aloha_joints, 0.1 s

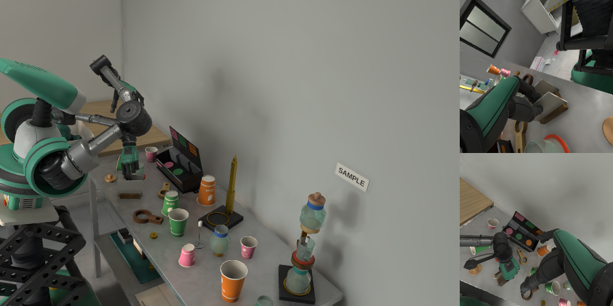R joints 134 13 -76 99 -93 103 -95, 425 70 1141, 0 0 -100, 100 0 0, 96, tips 15 -12 123, 23 106 124, 6 106 125, -10 41 66, -21 39 60. L joints 79 49 -74 109 109 -68 -71, 422 50 823, 10 -13 -99, 50 86 -6, 0, tips 15 -39 124, 24 -53 126, 7 -53 125, -10 -40 59, -21 -40 53. Torso joints 173. Base. Camera -205 -1459 1795, 55 70 -45, 81 -57 10
[1.373, 0.847, -1.298, 1.905, 1.895, -1.189, -1.235, 0.00, 0.015, -0.039, 0.124, 0.024, -0.053, 0.126, 0.007, -0.053, 0.125, -0.010, -0.040, 0.059, -0.021, -0.040, 0.053, 2.342, 0.234, -1.334, 1.727, -1.629, 1.796, -1.666, 1.00, 0.015, -0.012, 0.123, 0.023, 0.106, 0.124, 0.006, 0.106, 0.125, -0.010, 0.041, 0.066, -0.021, 0.039, 0.060, 0.173, 0.000, 0.000, 0.000]

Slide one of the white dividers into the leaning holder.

[1.413, 0.851, -1.274, 1.920, 1.926, -1.222, -1.201, 0.00, 0.016, -0.053, 0.119, 0.022, -0.046, 0.123, 0.006, -0.047, 0.122, -0.010, -0.041, 0.057, -0.021, -0.040, 0.053, 2.340, 0.234, -1.335, 1.728, -1.630, 1.795, -1.665, 1.00, 0.015, -0.012, 0.123, 0.023, 0.106, 0.124, 0.006, 0.106, 0.125, -0.010, 0.041, 0.066, -0.021, 0.039, 0.059, 0.174, 0.000, 0.000, 0.000]
